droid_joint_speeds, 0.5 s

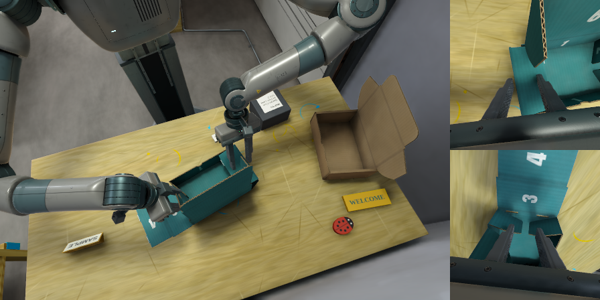R joints 53 40 -72 109 -110 76 -30, 533 -116 76, 0 32 -95, -100 -5 -1, 46. L joints 79 35 -114 126 41 -70 107, 511 115 83, 35 -11 -93, 1 -99 12, 50. Torso joints 810. Base. Camera 769 -34 836, -39 15 -91, 45 89 -5

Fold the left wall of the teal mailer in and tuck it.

[-0.01, 0.00, -0.01, -0.04, 0.01, -0.01, -0.04, 0.63, 0.03, 0.00, 0.04, -0.13, 0.31, 0.26, -0.20, 0.61, -0.001, 0.000, 0.000, 0.000]
